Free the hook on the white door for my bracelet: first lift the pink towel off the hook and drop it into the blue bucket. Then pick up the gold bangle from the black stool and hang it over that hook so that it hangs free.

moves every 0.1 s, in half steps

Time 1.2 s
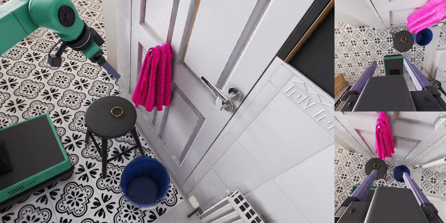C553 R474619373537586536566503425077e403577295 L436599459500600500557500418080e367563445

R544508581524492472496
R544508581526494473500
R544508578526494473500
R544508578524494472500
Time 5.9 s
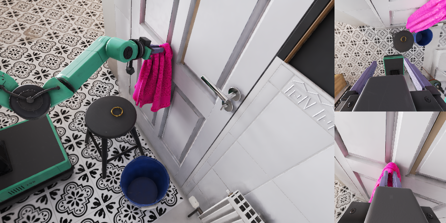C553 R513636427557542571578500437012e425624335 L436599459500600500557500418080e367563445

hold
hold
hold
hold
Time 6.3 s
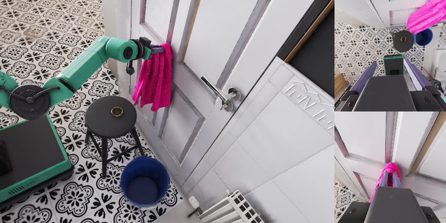C553 R513636427557542571578500437012e425624335 L436599459500600500557500418080e367563445

hold
hold
R498488499
R497474498497500501500
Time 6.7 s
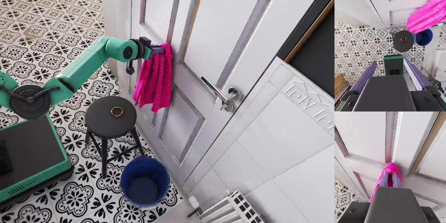C553 R513636427557542570578500437011e425624335 L436599459500600500557500418080e367563445

R494448499497500501500
R490422497496500502500
R485406493492500505500
R480398490490500508500
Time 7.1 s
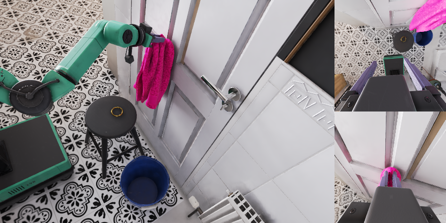C553 R512624426557545569577500437011e428618335 L437599459500600500557500418080e367562445

R475398487488500512500
R470402484487498511500
R452420471486498512500
R434442455486500512500
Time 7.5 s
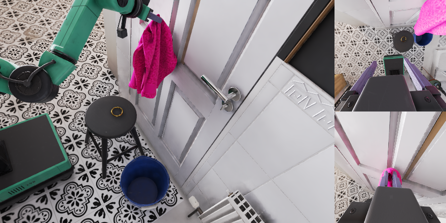C553 R505601422552557564578500437011e432608337 L436599460500600500557500418080e367562445

R420468442486500512500
R416496437486502512500e488490443
R430526430486508512500e479496431
R452548422487514513500
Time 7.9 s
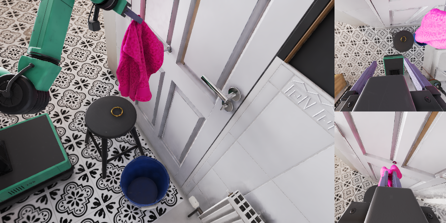C553 R489599408549567556575499434011e429605324 L436599459500600500557500418080e367562445

R481566423492518514500
R505576426494524510500
R519580430496526507500
R525580436497526505500
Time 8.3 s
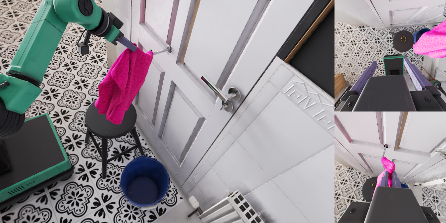C553 R489616391552573544563501423010e421604308 L436599459500600500557500418080e367563445

R530580436497528505500
R530580436497528505500
R530578436497528505500
R530578436498528503500
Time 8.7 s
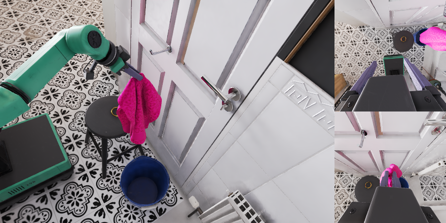C553 R496634377557576531546502411010e415600302 L436599459500600500557500418080e367562445

R529578438498528503500
R529578438498528503500
R528578435495528504500
R528578435495526504500
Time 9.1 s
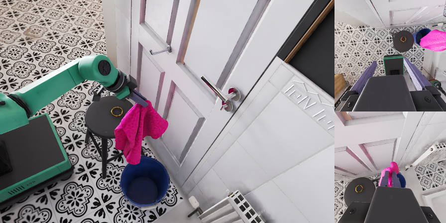C553 R504652363559579517526502403009e414601301 L436599459500600500557500418080e367562445

R529578438498526503500
R527578439498528503500
R526576438498528503500
R523574444498524503500e509540524
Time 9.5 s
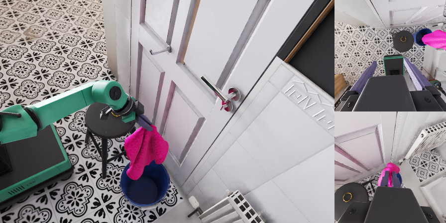C553 R511671349558581504506501400009e415610304 L436599459500600500557500418080e367562445

R515560464497516501500
R505538484497508501500
R500518496
hold
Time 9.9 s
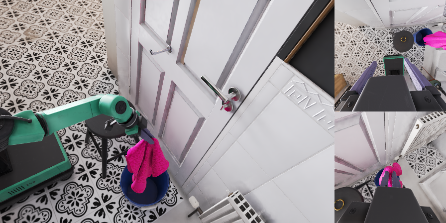C553 R513681343557582499498500400008e416615307 L436599459500600500557500418080e367563445

hold
hold
R496496500501502498500
hold
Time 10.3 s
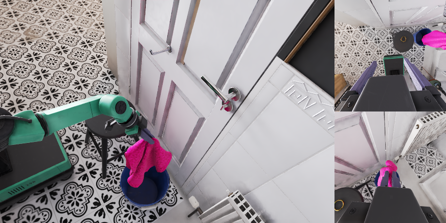C553 R513681343557582499498500400008e416615307 L436599459500600500557500418080e367563445

R497496501
R497498501 L493502500
R497508501e502516504 L493512500e500512500
R497520501e502528504 L495522501e503530495
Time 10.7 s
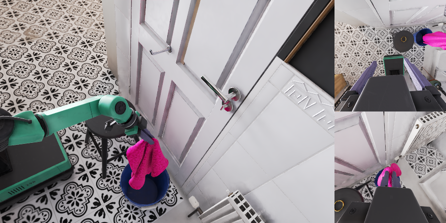C553 R513681343558582499498500400008e416616307 L436599459500600500557500418080e366563446

R497532501e502538504 L496534500e503538499
R498542499e501544505 L496544500e497536510
R497544501e501546505 L494548499e493534512
R497538501e502542504 L493542500e497538505
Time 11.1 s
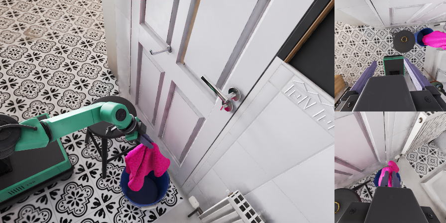C553 R513692343557582499498500400008e416625308 L436610459500600500557500418080e366571447

R496534500e501542503 L493536500e501542498
R497534501e501542503 L494536499e502542497
R497536501e502542504 L496538500e502542497
R498534499e502540504 L496538500e505542496
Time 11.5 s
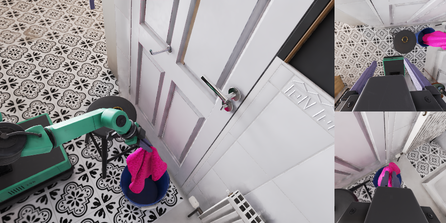C553 R513701343558582499498500400008e416634308 L436618459500600500557500418080e365579448

R497534501e501540503 L496538500e504542498
R497530501e501540503 L495534501e502542497
R497532501e501540503 L495534501e502540497
R496532500e502538504 L494536499e502540497
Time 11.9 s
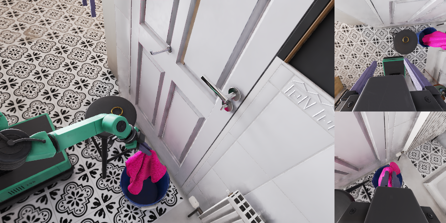C553 R513709344558582499498500400008e416642308 L436627459500600500557500418080e366588447

R497534501e502540504 L496538500e502542497
R498534499e502540504 L496536500e502542497
R498534499e501540503 L496536500e502542497
R497530501e502540501 L496534500e503542495
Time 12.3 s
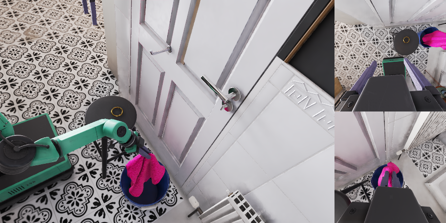C553 R513717343558582499498500400008e416651308 L436635459500600500557500418080e366596447

R497522501e502536501 L496526500e508544486
R498512499e503524499 L495514501e510534483
Le506516490
hold
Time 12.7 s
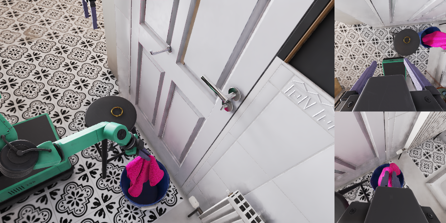C553 R513721343558582499498500400008e416655307 L436639459500600500557500418080e367603445

hold
L496502500
R497498501
hold
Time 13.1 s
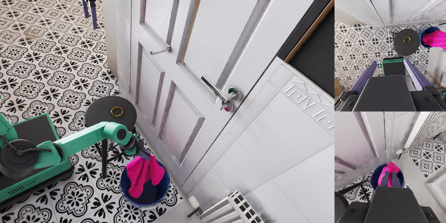C553 R513721343558582499498500400008e416655307 L436639459500600500557500418080e367602445

hold
hold
hold
hold
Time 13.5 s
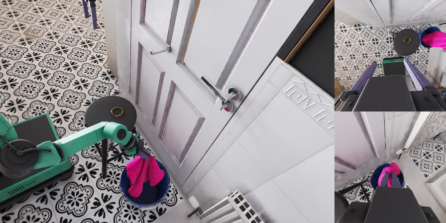C553 R513721344558582499498500400008e416655307 L436639459500600500557500418080e367602445

hold
hold
hold
hold
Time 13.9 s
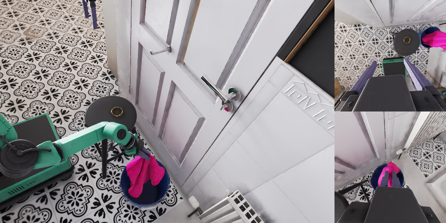C553 R513721343558582499498500400008e416655307 L436639459500600500557500418080e367602445

R497498501500500500540
R497496501500500500540
R498496499500500500540
R498496499500500500540
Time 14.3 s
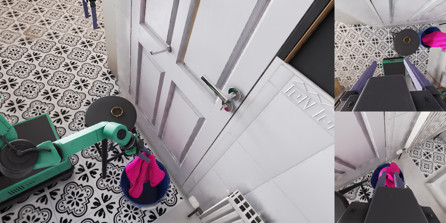C553 R513721343557582499498500400038e416655307 L436639459500600500557500418080e367602445

R497498501500500500512
hold
hold
hold
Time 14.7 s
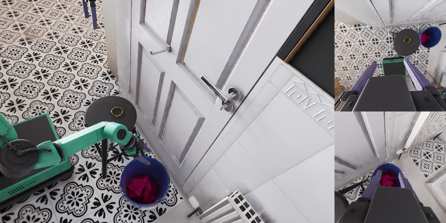C553 R513721344557582499498500400050e416655307 L436639459500600500557500418080e367602445

hold
hold
R488498516500500504500
R475500534499500509500
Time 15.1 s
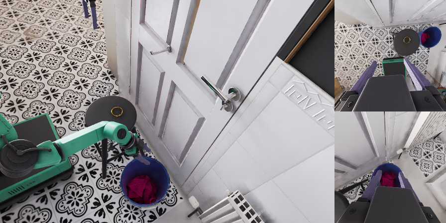C553 R513721344557582499498500400050e416656308 L436639459500600500557500418080e367602445

R460502558498498515500
R448504578499496521497
R443504587500496523500
R440504587499498525500
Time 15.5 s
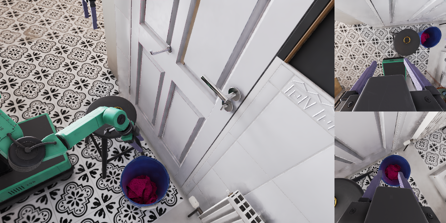C553 R502722361544590499500499400047e418660314 L436639459500600500557500418080e367602445

R439502589499496525500
R439502589499496525497
R440504587499496525500
R441504588501498526500
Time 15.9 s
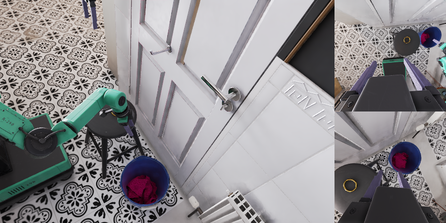C553 R489723380526597499503499400044e422665326 L436639459500600500557500418080e367602445

R441504588502498524500e517510571
R440504587500496523496e513506571
R440508587500496523500e507506577
R443516587499498521500e502506578
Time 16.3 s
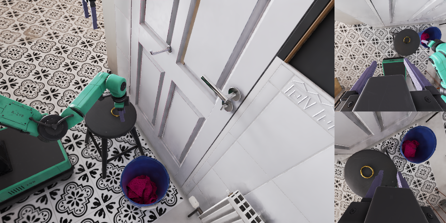C553 R476725400507600500505499400040e424667342 L436639459500600500557500418080e367603445

R447532580499498513500
R453544570500498507496
R467538550502500504500
R482526529
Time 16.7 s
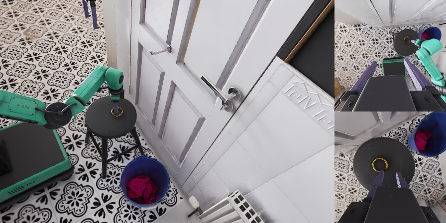C553 R466734415499600499506499400036e422670356 L436639460500600500557500418080e367603444

R490514513
R495506504
hold
hold
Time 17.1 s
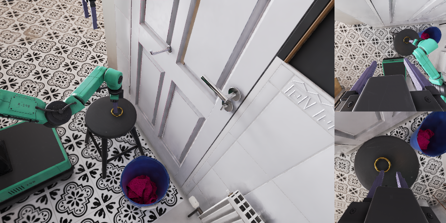C553 R465736417500600500506500400036e422670357 L436639459500600500557500418080e367603444

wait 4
R500498500
hold
hold
hold
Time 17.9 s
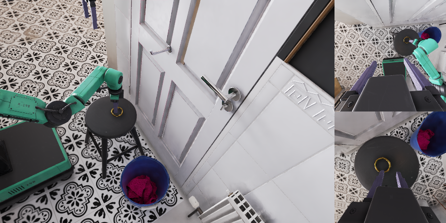C553 R465736417500600500506500400036e422670357 L436639459500600500557500418080e367603444

R498510499
R499524497
R499542497
R502556497
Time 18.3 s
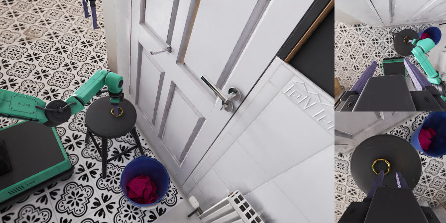C553 R466744417499600500506500400036e420671359 L436639459500600500557500418080e367603444

R502554497499500497500
R501542498
R498534499
R498528499
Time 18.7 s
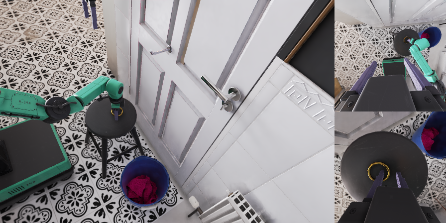C553 R466753416500600499506499400036e418673363 L436639459500600500557500418080e367603444

R500518500
R499510502
hold
R498508499
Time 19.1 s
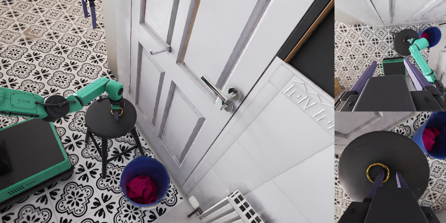C553 R466755416500600500506500400035e417673365 L436639459500600500557500418080e367603444

hold
hold
R498502499
R498496499500500500465
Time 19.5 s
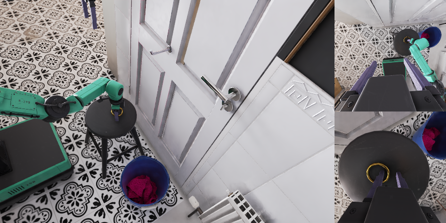C553 R466755416500600500506500400035e417673365 L436639459500600500557500418080e367603444

hold
R497494501
hold
hold
hold
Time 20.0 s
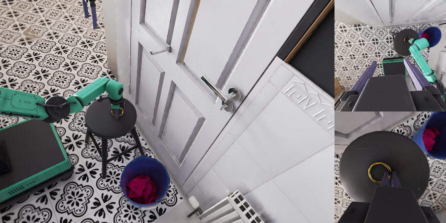C553 R466754417500600500506500400008e418673364 L436639459500600500557500418080e367603444

hold
hold
R498484499
R498470499
R501448498499500497500
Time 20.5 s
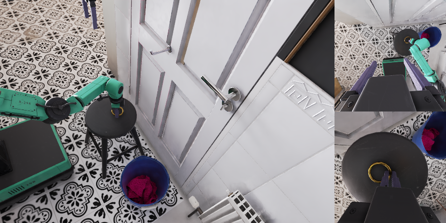C553 R466751417500600500506500400008e418673362 L436639459500600500557500418080e367603444

R505428496501498494500e516490463
R514414492505494484500e519488446
R523406488507488476500
R529402487509486473500
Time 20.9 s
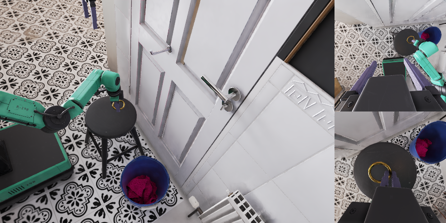C553 R470733415512599504512502401008e422671350 L436639459500600500557500418080e367603445

R531400488510486471500
R531400488510486469500
R531398488510486469500
R531396488510486469500
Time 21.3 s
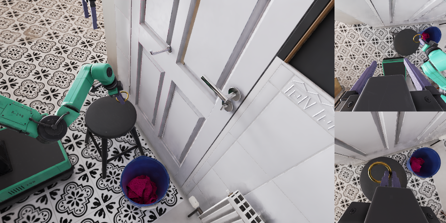C553 R477711413534593514523506403008e424667338 L436639459500600500557500418080e367603445

R531394488510488469500e509470459
R530392490512488470500
R529392492512486470500
R527394491509486470500
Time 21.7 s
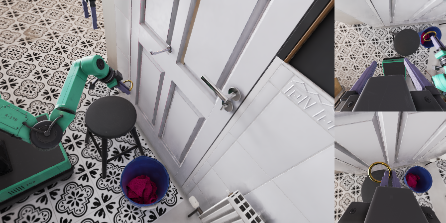C553 R483690410551583525533508406008e425661329 L436639459500600500557500418080e367602445

R525392490510488471500
R525390490510488471500
R524390491509488470500
R524390491509488473500
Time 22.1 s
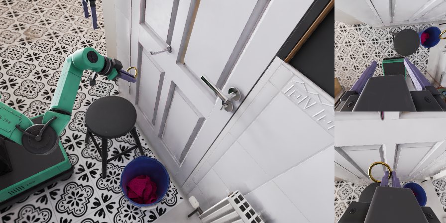C553 R489663408566565537545505411008e426656323 L436639459500600500557500418080e367602445

R522392490509488473500e503470480
R521392492509490473500e501472482
R520396491509490473500
R514418492508492479500
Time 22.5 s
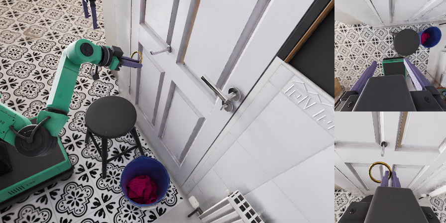C553 R495640406574548547553501415008e426649319 L436639459500600500557500418080e367602445

R508446495504494486500
R504472498502496492500
hold
hold
